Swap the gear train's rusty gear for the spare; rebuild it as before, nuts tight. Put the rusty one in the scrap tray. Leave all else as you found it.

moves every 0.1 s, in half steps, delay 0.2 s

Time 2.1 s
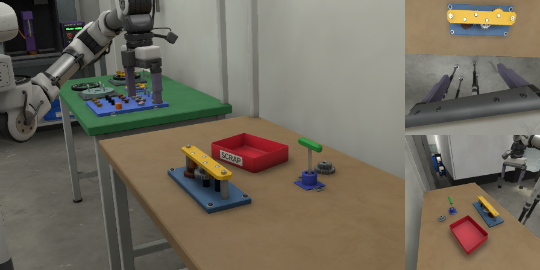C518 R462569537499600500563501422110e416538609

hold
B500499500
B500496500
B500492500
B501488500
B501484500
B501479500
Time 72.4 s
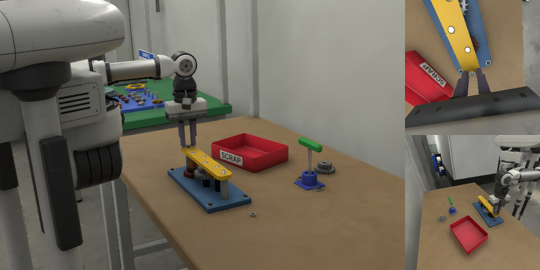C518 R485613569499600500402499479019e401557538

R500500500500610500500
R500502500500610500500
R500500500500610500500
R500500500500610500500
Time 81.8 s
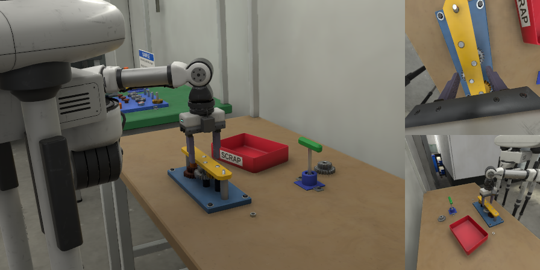C518 R497615543499600500592501540060e407561542

hold
R500500500500500500468
hold
hold
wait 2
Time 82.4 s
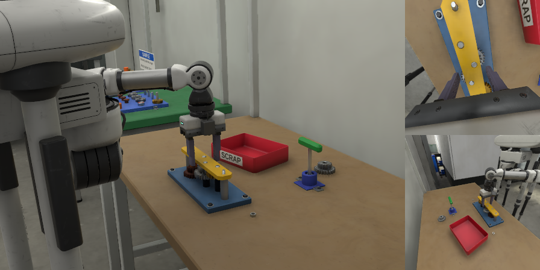C518 R497616543499600500591501540060e407562542

hold
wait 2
R500488500
R500476500
R500466500
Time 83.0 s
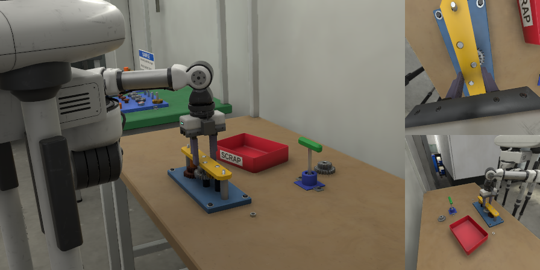C518 R497616543500600500591501540039e407562542

R496460499
R485462493
R468468486
R442484473
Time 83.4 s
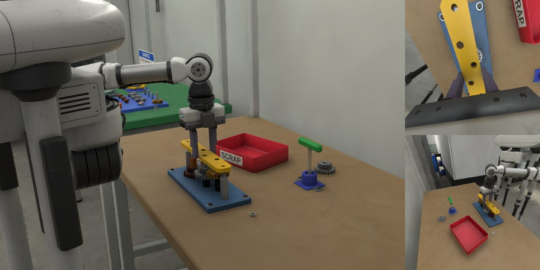C518 R497611543500600499592501540039e407559542

R423502466
R412518463
R416530465
R433556472
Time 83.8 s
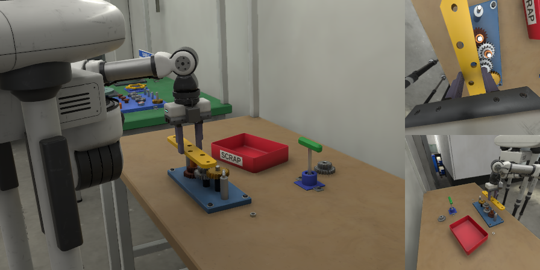C518 R488606539500600500591500540039e396559536

R456580482
R477588490
R491580496
R497562498
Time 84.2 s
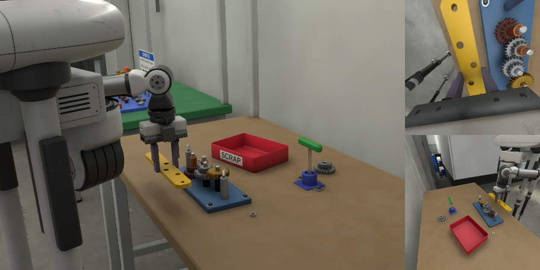C518 R472618532500600500592500540039e382567527

R500542500
R500526500
R500516500502500501521
R500508500
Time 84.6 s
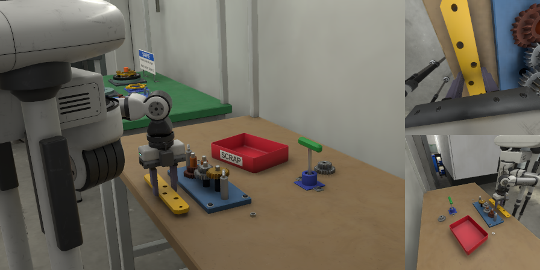C518 R470632531500600499592501540039e380574526

hold
hold
hold
hold
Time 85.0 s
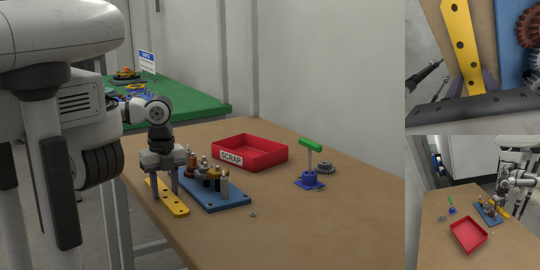C518 R470634531499600500592501540049e380575526

hold
hold
R500488500
R500470500
R507444500
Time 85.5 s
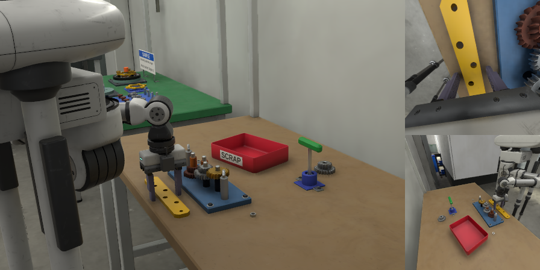C518 R470634531499600500592501540060e381575526

R517420498498500499507
R531408496
R546408495500500500512
R572432495
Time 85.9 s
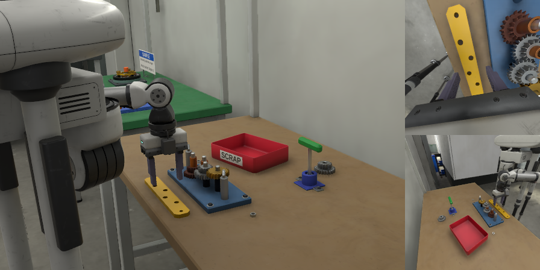C518 R472623531499600500592501540060e382569527

R595458495500500500505
R606480493
R605494495498500499500
R584514496
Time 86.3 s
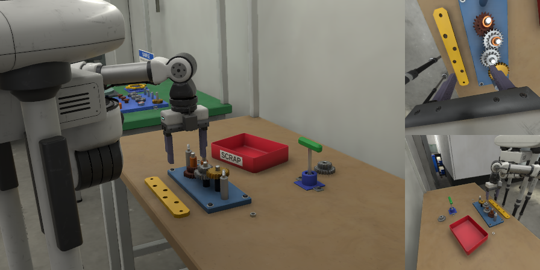C518 R489608530499600500592501540077e397559536

R557532498
R528542499
R508546499
R500538500
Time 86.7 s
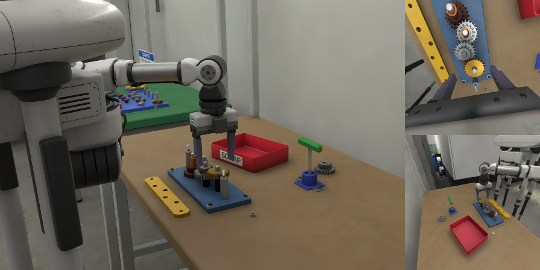C518 R505612530499600499591501540077e415556544

R500528500
R500514500
hold
hold
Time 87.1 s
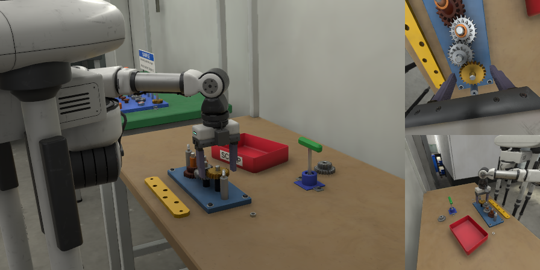C518 R505619530499600499591501540077e416560546

R500500500500500500470
hold
hold
hold
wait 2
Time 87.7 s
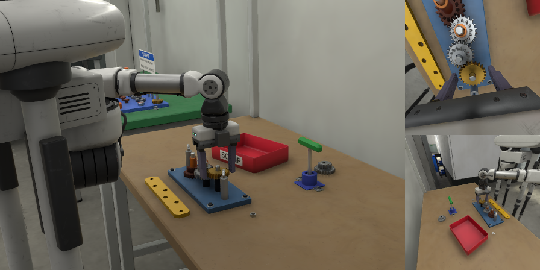C518 R505620530499600499592501540063e416560546

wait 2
R500488500
R500474500
R500460500
R501450498
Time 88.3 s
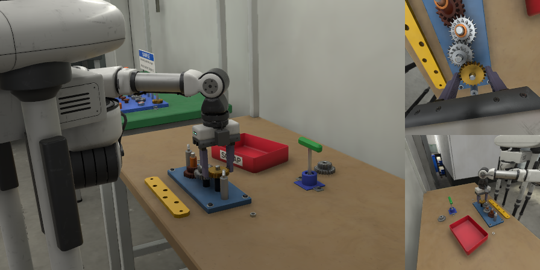C518 R505618530499600499592501540059e416560546

R517452498
R540462498
R568480494
R589496493
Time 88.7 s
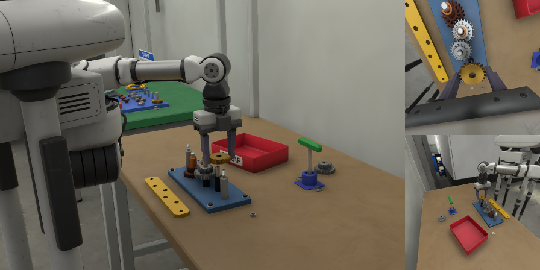C518 R507609529499600499591501540059e418556545

R597514491
R593530493
R580552494
R566570496
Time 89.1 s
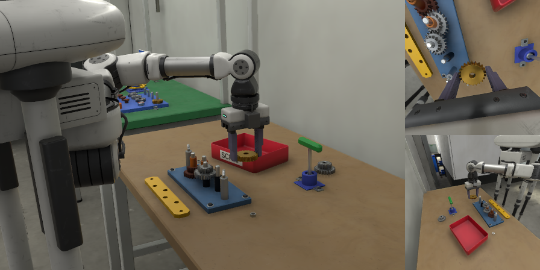C518 R526610528499600499591501540059e436553548

R541580499
R520580500
R504564501
R500544500
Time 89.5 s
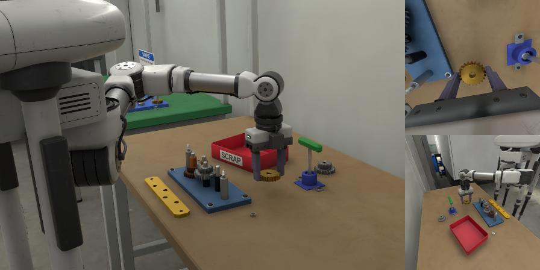C518 R538625528499600500591501540059e450559550

R498526499
R498518499500500500520
hold
R500502500
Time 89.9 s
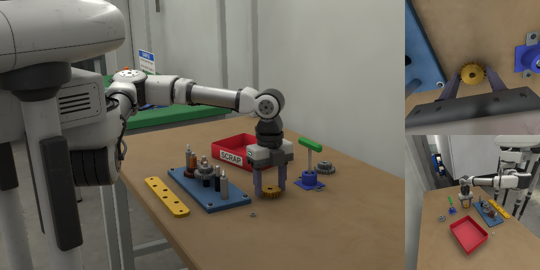C518 R538633527499600500592501540059e451565551

hold
hold
hold
hold
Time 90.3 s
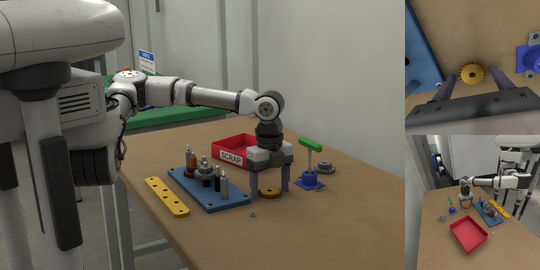C518 R538634527499600500592501540079e451565551

hold
R500484500
R497464500500500500497
R488436503
R472416507
R451408511500500500496
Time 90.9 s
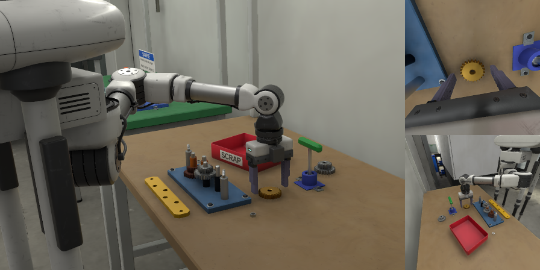C518 R537629528499600500591501540078e451563550

R432414516500500500491
R413440524
R398468528499500502495
R390486529
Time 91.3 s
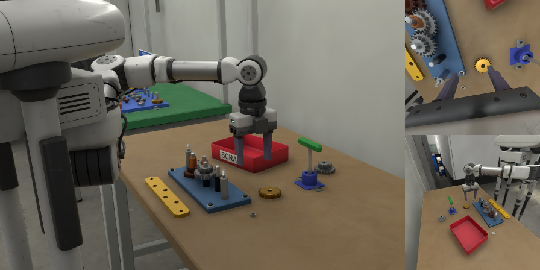C518 R526611530500600500591500540067e440555549

R391496530499500502497
R411512525
R435528519
R466544509
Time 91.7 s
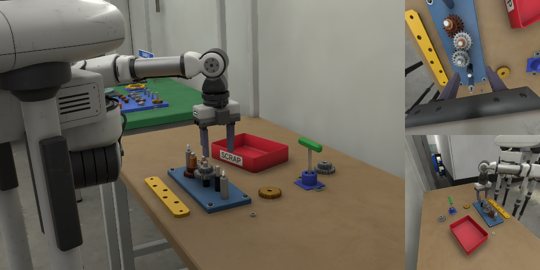C518 R503608536500600499591501540059e416555544

R489550504502500501500
R500542500
R500530500
R500516500
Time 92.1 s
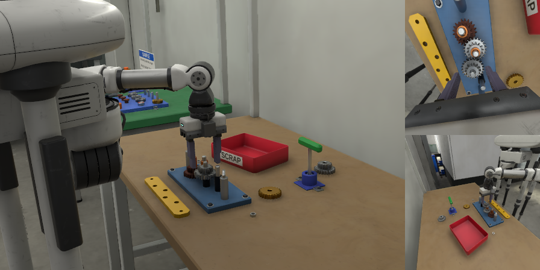C518 R497617538499600500592501540059e407560542

hold
hold
R500498500500500500468
hold
R500500500
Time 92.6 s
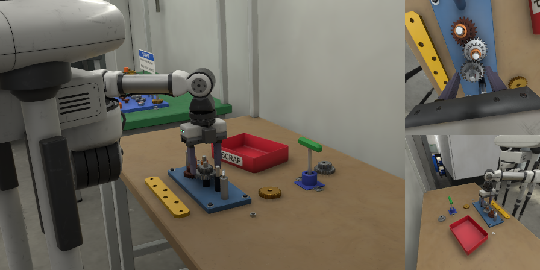C518 R497620538499600500592501540059e407562543

hold
hold
R500500500
hold
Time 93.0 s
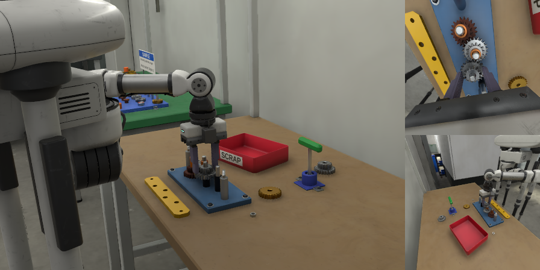C518 R497620538499600500592501540039e407561543

hold
R500482500
R500462500
R500442500
R502434497
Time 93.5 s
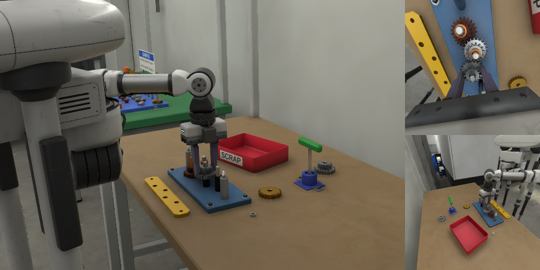C518 R497619538499600500592501540038e407561543

R518440486
R541456473
R564478459
R583494445
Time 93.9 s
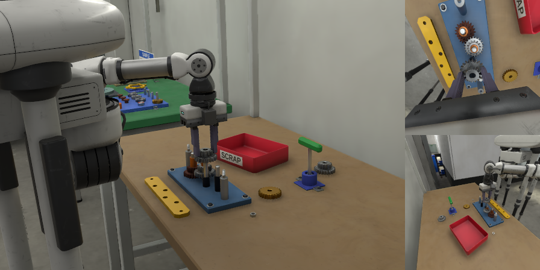C518 R499606537499600500592501540038e409555542

R593500438
R596502437
R593506438498500499500
R592516439
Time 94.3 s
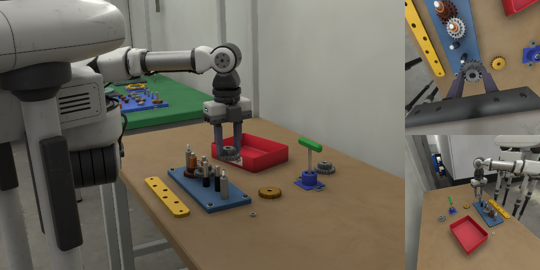C518 R515604526499600500591501540038e428550546

R584538446
R574560453
R551578466
R530586480
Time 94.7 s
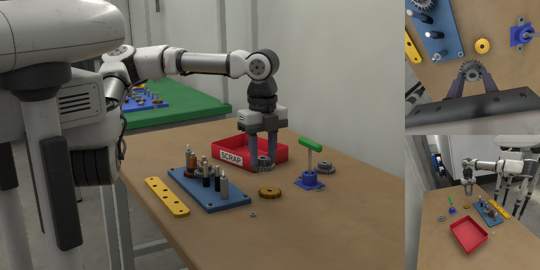C518 R534609514499600500591502540038e451549547

R513574493
R504554498
R500532500
R497522500500500500521
